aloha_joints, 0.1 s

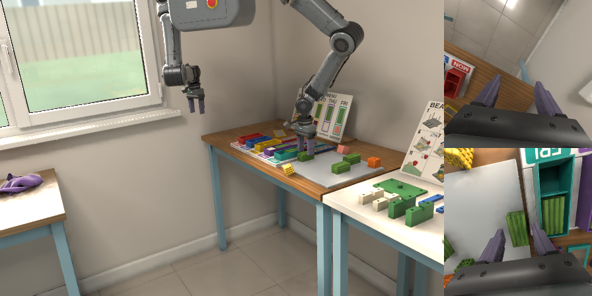R joints 12 50 -75 91 -31 -40 131, 208 -283 855, 0 0 -100, 49 87 0, 54. L joints -19 -9 26 111 -8 -90 -29, 285 360 993, 0 0 -100, 18 98 0, 66. Torso joints 720. Base. Camera -1297 -863 1400, 79 54 -30, 54 -84 -9
[-0.327, -0.161, 0.446, 1.929, -0.139, -1.565, -0.511, 0.71, 0.216, 0.878, -1.314, 1.592, -0.548, -0.690, 2.280, 0.57, 0.720, 0.000, 0.000, 0.000]

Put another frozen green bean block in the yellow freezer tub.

[-0.326, -0.161, 0.446, 1.929, -0.139, -1.565, -0.511, 0.71, 0.215, 0.874, -1.314, 1.586, -0.543, -0.688, 2.277, 0.33, 0.720, 0.000, 0.000, 0.000]
